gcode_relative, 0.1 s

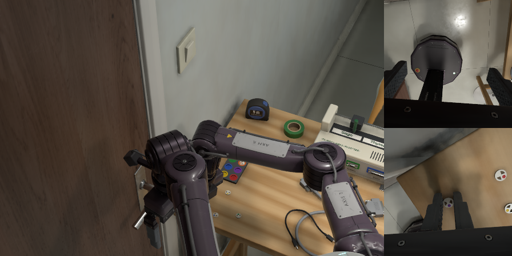R 603 -366 14, 13 -3 -99, -24 -97 0, 14. L 437 -81 386, 0 0 -100, 0 -100 0, 110. Camera -73 463 1439, 44 -53 -73, -79 -61 -4

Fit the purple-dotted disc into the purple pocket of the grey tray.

T1 G91 G1 X0.4 Y-0.3 Z6.7 A-0.2 B-0.2 C0.0 S11.1
